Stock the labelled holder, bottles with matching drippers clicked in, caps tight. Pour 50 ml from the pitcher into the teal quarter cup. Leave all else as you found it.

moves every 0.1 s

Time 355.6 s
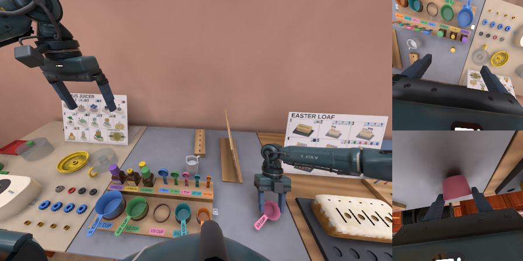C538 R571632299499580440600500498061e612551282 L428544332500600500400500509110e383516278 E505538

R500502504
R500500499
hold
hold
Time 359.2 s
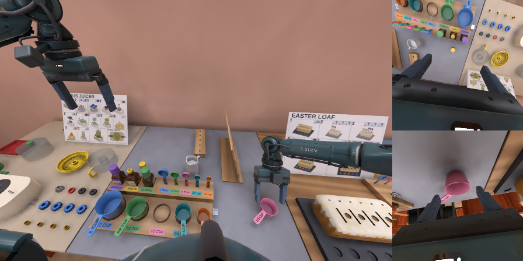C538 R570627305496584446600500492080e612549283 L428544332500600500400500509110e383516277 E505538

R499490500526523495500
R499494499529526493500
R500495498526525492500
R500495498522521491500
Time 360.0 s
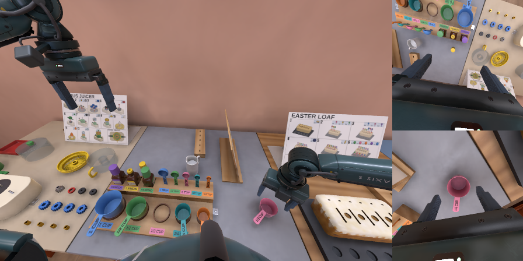C538 R570622304500600501583501444080e627541263 L428544332500600500400500509110e383516278 E505538

hold
hold
R500508500500500499500
R501516499499501499500
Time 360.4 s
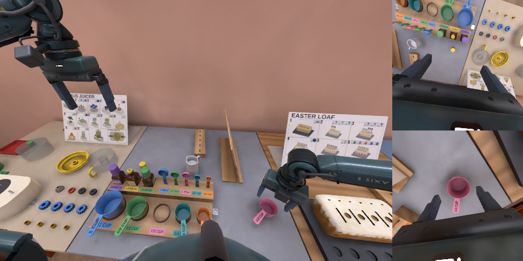C538 R571625304500600500583500444080e627541263 L428544332500600500400500509110e383516278 E505538

R501523499e496507507
R501526500500502500500e495507508
R500523499500501500500
R500515499
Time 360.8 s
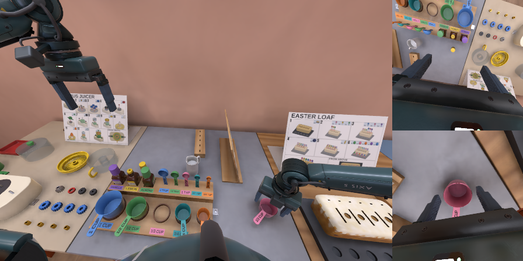C538 R571635304501600499582499443080e625545266 L428544332500600500400500509110e383516278 E505538

R500507499
hold
hold
R500500500500500500460
R500500500500500500460
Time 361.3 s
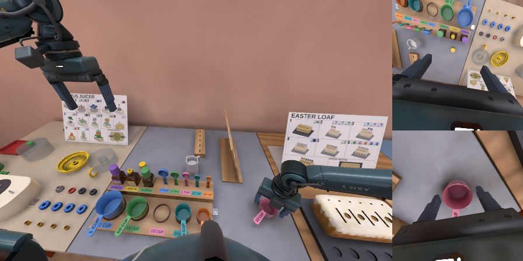C538 R571636304501600500582499443076e625546266 L428544332500600500400500509110e383516278 E505538

R500500500500500500460
R500500500500500500460
R500500500500500500490
R500500500500500500490
R500499500500500500490
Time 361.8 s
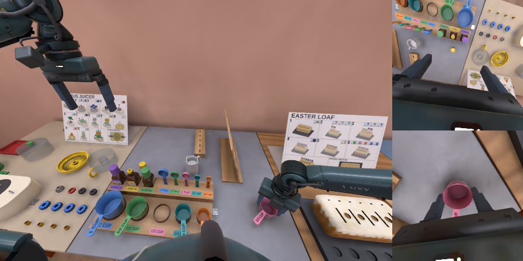C538 R571636304501600500582499443060e625546266 L428544332500600500400500509110e383516278 E505538

R500493501
R498484501
R487475500500498500500
R474469498500495500500
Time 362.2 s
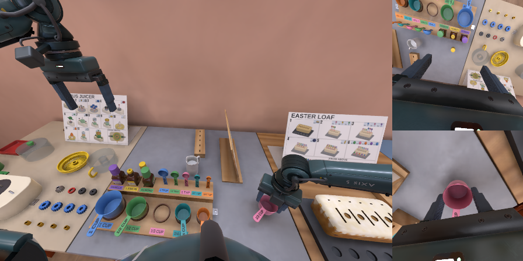C538 R567628304500600500583500444060e625544266 L428544332500600500400500509110e383516278 E505538

R458469499500492500500
R446473498500490500500e472489538 Le500501500
R440478498499488500500e462488545
R438482497499486500500
